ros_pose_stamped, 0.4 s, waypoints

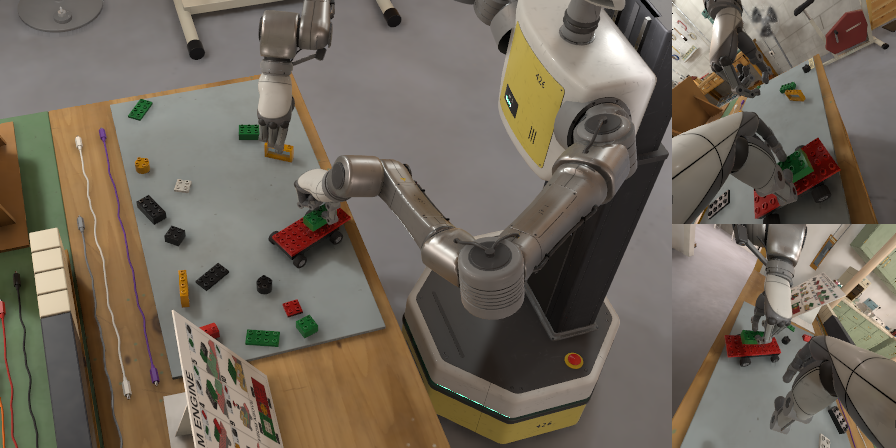R 606 -125 146, 0 0 -100, 37 93 0, 12, tips 16 31 123, 18 71 124, 7 47 80, -11 43 71. L 566 31 86, -1 1 -100, -44 90 1, 6, tips 17 -35 123, 19 -66 124, 7 -49 68, -11 -47 61. Base. Camera 952 1217 1518, -22 -61 -76, -96 29 4
right_pose: {position: {x: 0.6064, y: -0.1255, z: 0.1460}, orientation: {x: 0.191, y: 0.982, z: 0.001, w: 0.000}}
right_gripper: {position: 0.0118}
right_thumb: {thumb_x: 0.0164, thumb_y: 0.0310, thumb_z: 0.1226}
right_index: {index_x: 0.0177, index_y: 0.0709, index_z: 0.1235}
right_middle: {middle_x: 0.0071, middle_y: 0.0471, middle_z: 0.0796}
right_ring: {ring_x: -0.0107, ring_y: 0.0434, ring_z: 0.0709}
left_pose: {position: {x: 0.5659, y: 0.0312, z: 0.0861}, orientation: {x: 0.226, y: -0.974, z: -0.005, w: 0.002}}
left_gripper: {position: 0.0059}
left_thumb: {thumb_x: 0.0171, thumb_y: -0.0353, thumb_z: 0.1226}
left_index: {index_x: 0.0185, index_y: -0.0658, index_z: 0.1240}
left_middle: {middle_x: 0.0070, middle_y: -0.0489, middle_z: 0.0685}
left_ring: {ring_x: -0.0110, ring_y: -0.0466, ring_z: 0.0607}
base: {forward: 0.0000, left: 0.0000, turn_left: 0.000}

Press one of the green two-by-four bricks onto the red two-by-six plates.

right_pose: {position: {x: 0.6132, y: -0.1570, z: 0.1622}, orientation: {x: 0.257, y: 0.966, z: 0.002, w: -0.001}}
right_gripper: {position: 0.0116}
right_thumb: {thumb_x: 0.0159, thumb_y: 0.0310, thumb_z: 0.1225}
right_index: {index_x: 0.0174, index_y: 0.0706, index_z: 0.1234}
right_middle: {middle_x: 0.0070, middle_y: 0.0470, middle_z: 0.0802}
right_ring: {ring_x: -0.0106, ring_y: 0.0434, ring_z: 0.0710}
left_pose: {position: {x: 0.5673, y: 0.0242, z: 0.0793}, orientation: {x: 0.228, y: -0.974, z: -0.002, w: -0.001}}
left_gripper: {position: 0.0000}
left_thumb: {thumb_x: 0.0181, thumb_y: -0.0393, thumb_z: 0.1206}
left_index: {index_x: 0.0194, index_y: -0.0617, index_z: 0.1219}
left_middle: {middle_x: 0.0071, middle_y: -0.0478, middle_z: 0.0698}
left_ring: {ring_x: -0.0110, ring_y: -0.0456, ring_z: 0.0617}
base: {forward: 0.0000, left: 0.0002, turn_left: 0.000}
